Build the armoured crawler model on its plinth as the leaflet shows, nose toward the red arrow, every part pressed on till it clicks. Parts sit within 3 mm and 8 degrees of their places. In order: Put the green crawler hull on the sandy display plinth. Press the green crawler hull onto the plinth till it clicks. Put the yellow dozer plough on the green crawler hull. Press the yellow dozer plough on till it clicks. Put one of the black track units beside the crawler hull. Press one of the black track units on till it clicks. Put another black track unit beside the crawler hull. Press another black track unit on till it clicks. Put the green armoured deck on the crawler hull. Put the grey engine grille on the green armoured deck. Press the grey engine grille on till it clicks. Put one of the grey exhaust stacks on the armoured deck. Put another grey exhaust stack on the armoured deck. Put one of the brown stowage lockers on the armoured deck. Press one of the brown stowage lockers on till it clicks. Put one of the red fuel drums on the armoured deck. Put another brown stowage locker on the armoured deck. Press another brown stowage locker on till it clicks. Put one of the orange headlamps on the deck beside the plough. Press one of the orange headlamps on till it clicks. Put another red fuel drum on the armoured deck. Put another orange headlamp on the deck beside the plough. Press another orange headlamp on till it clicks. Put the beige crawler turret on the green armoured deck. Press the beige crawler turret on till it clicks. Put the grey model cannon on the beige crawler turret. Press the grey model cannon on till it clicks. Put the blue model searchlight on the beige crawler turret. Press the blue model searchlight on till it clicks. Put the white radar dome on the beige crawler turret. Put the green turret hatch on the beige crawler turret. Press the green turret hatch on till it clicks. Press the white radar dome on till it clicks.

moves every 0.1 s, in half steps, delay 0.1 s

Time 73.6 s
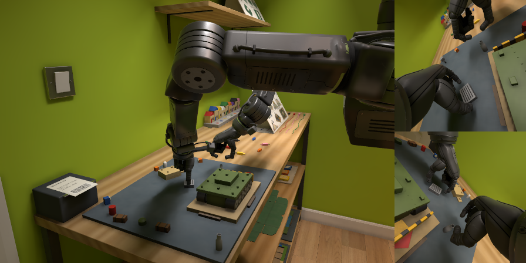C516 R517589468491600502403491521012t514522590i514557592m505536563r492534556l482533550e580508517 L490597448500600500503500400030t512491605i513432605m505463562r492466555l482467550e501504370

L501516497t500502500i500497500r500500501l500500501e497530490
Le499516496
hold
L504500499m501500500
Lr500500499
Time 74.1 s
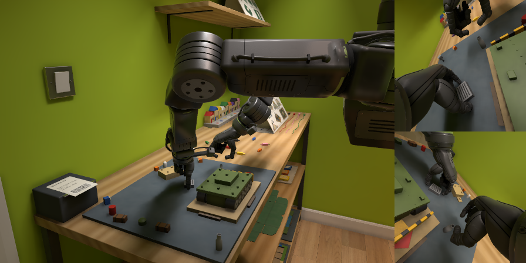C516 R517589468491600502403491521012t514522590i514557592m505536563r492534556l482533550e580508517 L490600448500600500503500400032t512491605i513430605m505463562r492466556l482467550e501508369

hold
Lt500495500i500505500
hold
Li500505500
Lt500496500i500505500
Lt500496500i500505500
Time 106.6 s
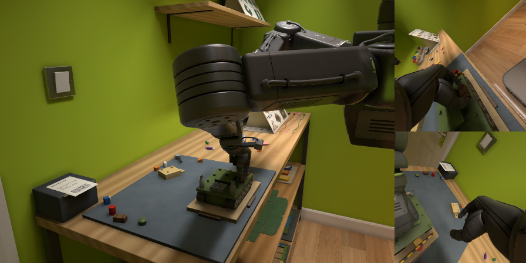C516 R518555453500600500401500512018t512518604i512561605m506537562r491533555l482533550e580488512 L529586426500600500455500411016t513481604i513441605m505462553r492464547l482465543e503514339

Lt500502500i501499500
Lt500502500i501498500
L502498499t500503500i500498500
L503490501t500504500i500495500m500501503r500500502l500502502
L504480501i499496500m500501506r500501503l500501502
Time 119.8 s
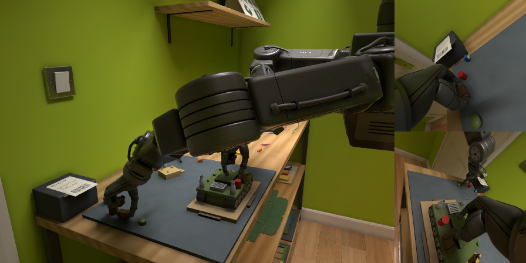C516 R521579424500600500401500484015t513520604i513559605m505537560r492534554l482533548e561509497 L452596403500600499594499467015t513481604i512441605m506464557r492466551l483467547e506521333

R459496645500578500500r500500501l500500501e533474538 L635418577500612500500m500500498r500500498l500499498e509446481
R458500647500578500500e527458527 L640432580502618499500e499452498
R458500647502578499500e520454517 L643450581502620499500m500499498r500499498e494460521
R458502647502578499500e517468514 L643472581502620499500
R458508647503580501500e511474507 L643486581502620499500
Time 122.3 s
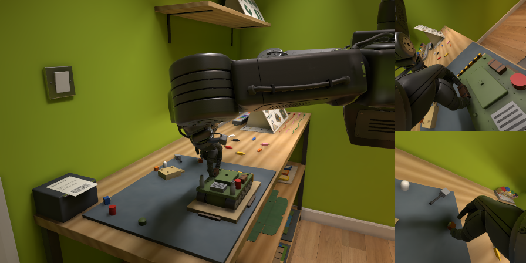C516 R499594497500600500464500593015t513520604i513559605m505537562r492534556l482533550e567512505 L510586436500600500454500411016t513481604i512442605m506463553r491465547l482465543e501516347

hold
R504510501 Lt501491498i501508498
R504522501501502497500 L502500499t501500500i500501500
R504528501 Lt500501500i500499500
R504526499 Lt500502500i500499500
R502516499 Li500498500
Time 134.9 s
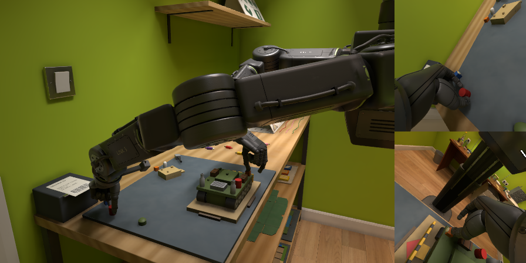C516 R538583434499600501589501454011t512522605i513556606m506536562r492534555l482534549e559510494 L441598409500600500554500416014t513479604i513442605m506463563r491466556l482467550e503523344

Rt497494500
R504494501t502503500 Lt500497500i500503500
R499492509498506501500t504506499 Lt500497500i500503500
R488486521498518501500t504506499 Lt500497500
R468484544495540504500e528494542 Lt500497500i500503500
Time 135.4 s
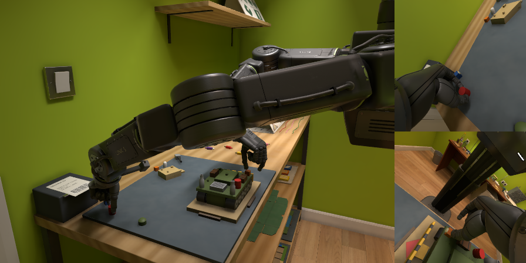C516 R538581434500600500588500453014t511519605i513556606m506536562r492534555l482534549e559509494 L441598409500600500554500416008t513474604i513445605m506463563r491466556l482467550e503522344

R445486572492564507500e545496563 Lt499500500i500499500
R425492597490588509500e562500579 L511492503t500495499i500504499m500500499r500500499l501500499
R414496613491602511500e569504579 L528480508500502500500t500490497i501510497m500500497r500500497l501500498
R409498619492608515500 L560458517500506500500t502486495i502513496
R406498622495610516500 L598430526500510500500m500500497l501500498
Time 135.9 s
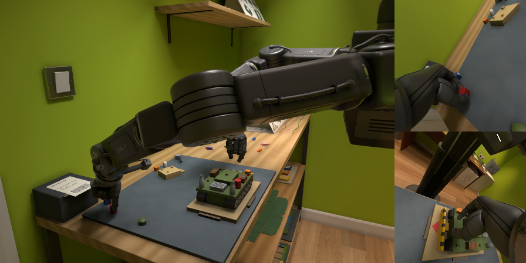C516 R524580450494600496553500415012t512522604i513556606m506536562r492534555l482534549e568509506 L442596409500600500553500415005t513472604i513447605m506463561r492466554l482467549e503521343

R405498620497612518500e558500551 L630408535500514500500t501487496i502513496m500500497r500500498l501500498e506448465
R405498620499614517500e545492538 L652394538500518500500r500500498e518416450
R404500620502614518500e532482523 L662396542500520500500m500500497r500500498l500500498e518422459
R403502618504614520500e516472510 L666406542500520500500r500500498l500500498e518430469
R401512619508614518500e494474494 L667434544499520498500e510458486
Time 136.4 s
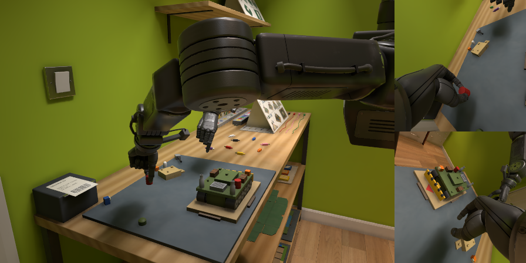C516 R504580474483598504478501402012t512522604i513556606m506536562r492534555l482534549e579508516 L468578417499600500544501410004t513472604i513447605m506463556r492466551l483467546e506507333

R400528617510614518500e468474472 L666464542499520498500m500500498r500500498l500500498e503480501
R402546615513610515500e440480448 L653498540499518498500
R404562608515606514500e411488417 L632530534499516498500
R414562594514592512500e409500405 L603548527501512497500m500499498r500499498l500499499
R430548570512570511500e422522418 L566550517501508497500
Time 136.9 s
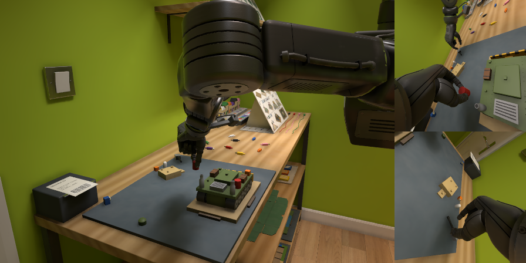C516 R485589499487596525415502447012t512522604i513556606m506536562r492534555l482534549e573504511 L498575425499600499533500406004t513472604i513447605m506463554r492466549l482467544e506502332

R451530545509546508500e447526439 L536538508
R474514523506526505500e470524465 L518522503
R490506509e486514481
Re495506491
Lr500499499l500499500
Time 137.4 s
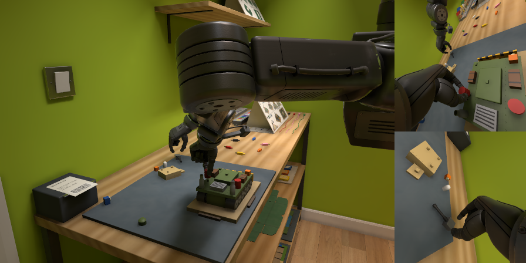C516 R477594507491594532404501471012t512522604i513556606m506536562r492534555l482534549e563507500 L504581426500600500531500405005t513472604i513447605m506462553r492466548l482466543e505507335

hold
hold
hold
R505498496
R505498494
hold
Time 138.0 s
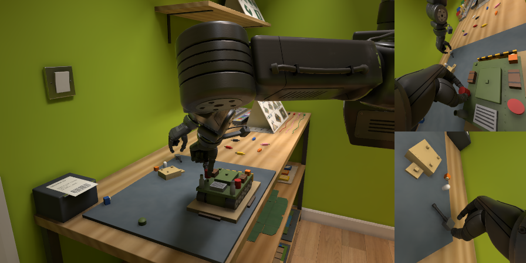C516 R477594507491594533404501471012t512522604i513556606m506536562r492534555l482534549e563507499 L504581426500600500531500405005t513472604i513447605m506462553r492465547l482465543e505507335

hold
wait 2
Rt500495500i500505500 L501500497
L503502495
L503504495
L503506497
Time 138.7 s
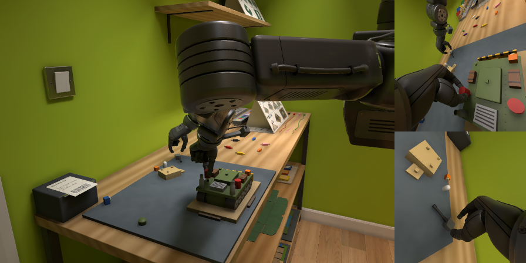C516 R477594506491594533404501471017t512518604i513560606m506536562r492534555l482534549e563507499 L504581426500600500531500405005t513472604i513447605m506462553r492465547l482465543e505507335

L502506499
L503506501
L503506501
L503508501
hold
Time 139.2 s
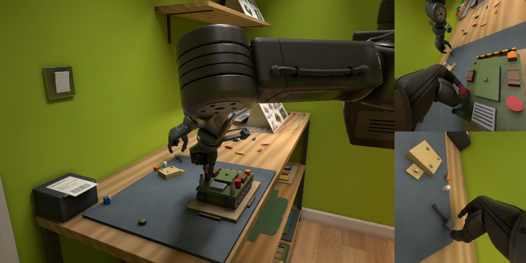C516 R477594506491594533404501471019t512517604i513561606m506536562r492534555l482534549e563507499 L504583426500600500531500405005t513472604i513447605m506462553r492465547l482465543e505508335

hold
hold
hold
L502510499t501484494i503516494r499499500
L502520499t502476489i504524489
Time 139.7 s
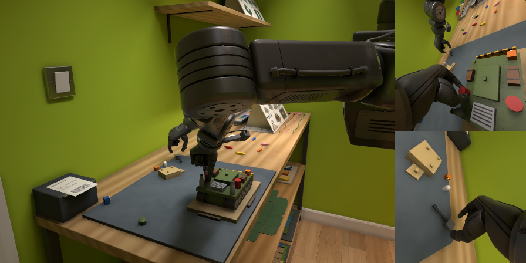C516 R477594506491594533404501471019t512517604i513561606m506536562r492534555l482534549e563507499 L504583426500600500531500405005t513472604i513447605m506462553r492465547l482465543e505509335

L500526500t503475489i505525489
L500526500t503475489
L500524500
Lt505475489
L499512498
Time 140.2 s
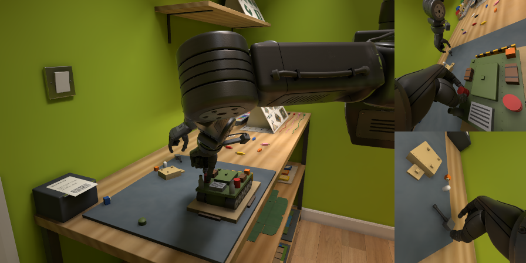C516 R477594506491594533404500471019t512517604i513561606m506536562r492534555l482534549e562507499 L504585426499600501531501405004t511471604i513448604m506462553r491464547l482465543e504510335

L499504498
hold
L502504499
hold
hold
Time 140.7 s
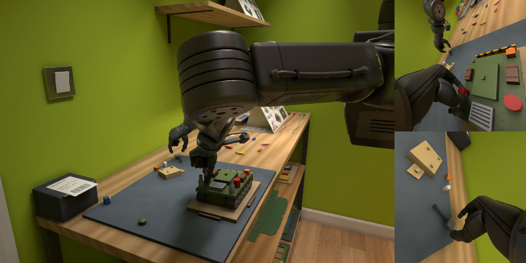C516 R477594506491594533404500471019t512517604i513561606m506536562r492534555l482534549e563507499 L504585426500600500531500405004t511471604i513448604m506462553r491464547l482465543e505510335

L502504499t503480492i503519493
L502502499t501493498i501507498
Lt500501500i500499500
L499502498t500501500
Lt500501500i500498500
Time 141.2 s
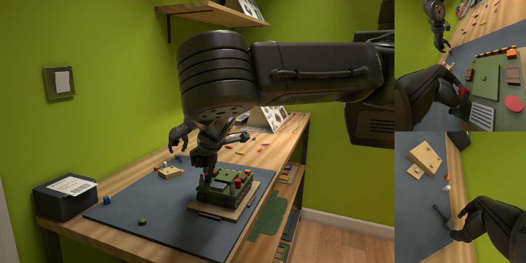C516 R477594506491594533404500471019t512517604i513561606m506536562r492534555l482534549e563507499 L504585426500600500531500405007t511474604i513447605m506462553r491464547l482465543e505510335

Lt500501500i500498500
Lt500503500i500496500
R506498498501500502500 L504496501i500497500
L504490501t500504500i500499500m500501502r500500501l500500501
L503480501t501503500i500499500m500501505r500501504l501502502
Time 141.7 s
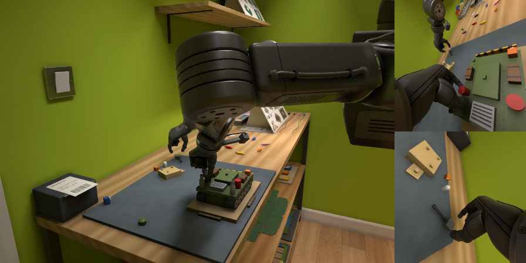C516 R477594506490594533404500471019t512517604i513561606m506536562r492534555l482534549e563507499 L504585426500600500531500405012t511477604i513443605m506462553r491464547l482465543e505510335

L496466508500498500500m500502506r501503504l501503503
L487458519500496500500m499501506r500501505l501501504
L466464544500488500500m499500505l500500503e487472546
L443478572500482500500m500500502r500500503l500500502
L422490598500474500500m500500502r500501502l500500501
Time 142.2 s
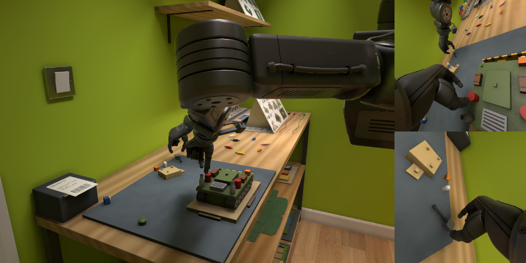C516 R477594506490594533404500471019t512517604i513561606m506536562r492534555l482534549e562506499 L501579430500600500534500406014t512479604i513442605m505464561r491466553l482467548e504507337

L408496615500470500500m500500501r500500502l500500501
L402502621501468502500l500500502e485508633
L399508626501466502500m500499501r500500501
L399526626501466502500
L399544626501466502500
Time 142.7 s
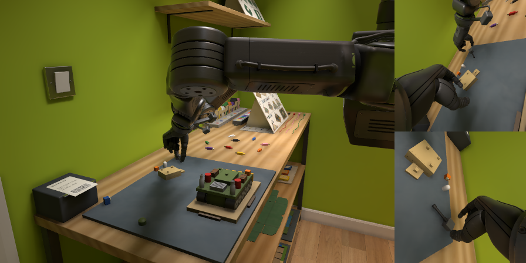C516 R477594506490594533404500471019t512517604i513561606m506536562r492534555l482534549e562506499 L481579452501600499553499415014t512479604i513442605m505464562r491466555l482467550e500506360

L400564621501466504500
L406574615501468504500
L426566592503474503500
L449550566503482503500
L473530534503488503500
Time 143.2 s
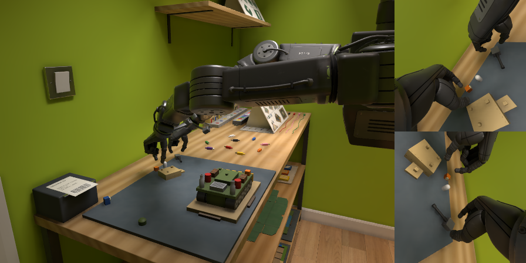C516 R477594507490594533404500471019t512517604i513561606m506536562r492534555l482534549e562506499 L462591476501600499569498428014t512479604i513442605m505463563r492466556l482467550e507521391

hold
hold
hold
L501500497
hold
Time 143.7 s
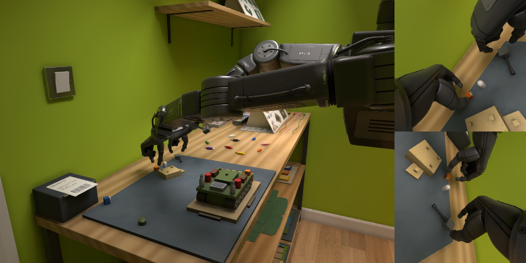C516 R477594506490594533404500471019t512517604i513561606m506536562r492534555l482534549e562506499 L460594479500600500572500430014t512479604i513442605m505463563r492466556l482467550e513527400

hold
hold
L505498494500502500500
L506500492500504500500
L506510492
L506520492
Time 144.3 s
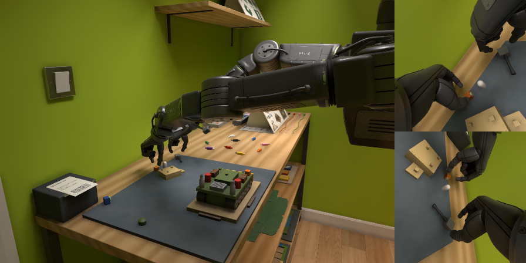C516 R477594507490594533404500471019t512517604i513561606m506536562r492534555l482534549e562506499 L460595479500600500571500430014t512479604i513442605m505463563r492466556l482467550e513527400

L505524494501502502500
L505524496
L503516497
L503508497500500500500
hold
